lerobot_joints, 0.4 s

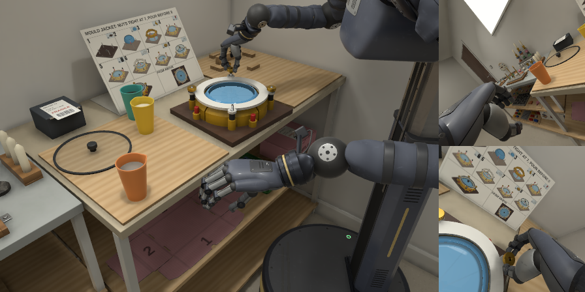R joints 1 48 -22 123 9 -89 74, 435 -337 917, 0 0 -100, 79 -62 0, 22, tips 15 26 124, 24 62 125, 6 63 125, -10 43 56, -22 42 51. L joints -45 31 10 128 -20 -24 53, 374 354 916, 50 7 -87, -86 -11 -50, 44, tips 15 -18 124, 21 -76 125, 4 -77 125, -12 -77 121, -27 -78 109. Torso joints 803. Base. Camera 302 863 1396, 12 -82 -56, -99 -14 -1
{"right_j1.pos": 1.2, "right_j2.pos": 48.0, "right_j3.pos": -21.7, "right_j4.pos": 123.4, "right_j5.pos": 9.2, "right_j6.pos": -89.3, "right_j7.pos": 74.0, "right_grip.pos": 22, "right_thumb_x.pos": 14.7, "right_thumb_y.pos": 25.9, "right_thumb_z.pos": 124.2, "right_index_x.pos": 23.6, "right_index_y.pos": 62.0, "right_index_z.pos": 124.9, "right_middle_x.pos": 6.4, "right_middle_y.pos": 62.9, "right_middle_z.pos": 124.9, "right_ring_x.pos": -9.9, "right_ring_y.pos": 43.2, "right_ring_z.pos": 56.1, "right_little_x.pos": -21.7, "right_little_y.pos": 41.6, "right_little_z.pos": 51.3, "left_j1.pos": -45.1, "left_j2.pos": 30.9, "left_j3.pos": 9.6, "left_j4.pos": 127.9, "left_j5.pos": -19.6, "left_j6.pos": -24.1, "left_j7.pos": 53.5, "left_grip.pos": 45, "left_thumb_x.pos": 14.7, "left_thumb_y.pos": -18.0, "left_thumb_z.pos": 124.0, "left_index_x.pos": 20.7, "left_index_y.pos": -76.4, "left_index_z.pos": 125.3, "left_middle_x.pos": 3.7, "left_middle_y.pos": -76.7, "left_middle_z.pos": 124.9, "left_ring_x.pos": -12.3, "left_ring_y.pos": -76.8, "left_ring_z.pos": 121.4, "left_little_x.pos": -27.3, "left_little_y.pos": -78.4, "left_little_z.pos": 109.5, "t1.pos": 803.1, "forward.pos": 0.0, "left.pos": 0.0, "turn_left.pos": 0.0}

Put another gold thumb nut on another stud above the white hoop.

{"right_j1.pos": 1.1, "right_j2.pos": 47.7, "right_j3.pos": -22.0, "right_j4.pos": 123.1, "right_j5.pos": 8.7, "right_j6.pos": -89.0, "right_j7.pos": 74.1, "right_grip.pos": 7, "right_thumb_x.pos": 14.7, "right_thumb_y.pos": 40.9, "right_thumb_z.pos": 120.2, "right_index_x.pos": 23.1, "right_index_y.pos": 57.3, "right_index_z.pos": 123.3, "right_middle_x.pos": 5.4, "right_middle_y.pos": 52.9, "right_middle_z.pos": 120.9, "right_ring_x.pos": -10.2, "right_ring_y.pos": 42.7, "right_ring_z.pos": 55.6, "right_little_x.pos": -21.3, "right_little_y.pos": 41.6, "right_little_z.pos": 51.3, "left_j1.pos": -45.1, "left_j2.pos": 30.9, "left_j3.pos": 9.6, "left_j4.pos": 127.9, "left_j5.pos": -19.6, "left_j6.pos": -24.1, "left_j7.pos": 53.5, "left_grip.pos": 46, "left_thumb_x.pos": 14.8, "left_thumb_y.pos": -17.7, "left_thumb_z.pos": 124.0, "left_index_x.pos": 20.7, "left_index_y.pos": -76.5, "left_index_z.pos": 125.3, "left_middle_x.pos": 3.7, "left_middle_y.pos": -76.7, "left_middle_z.pos": 124.9, "left_ring_x.pos": -12.3, "left_ring_y.pos": -76.9, "left_ring_z.pos": 121.4, "left_little_x.pos": -27.3, "left_little_y.pos": -78.5, "left_little_z.pos": 109.4, "t1.pos": 803.1, "forward.pos": -0.3, "left.pos": 0.0, "turn_left.pos": 0.0}
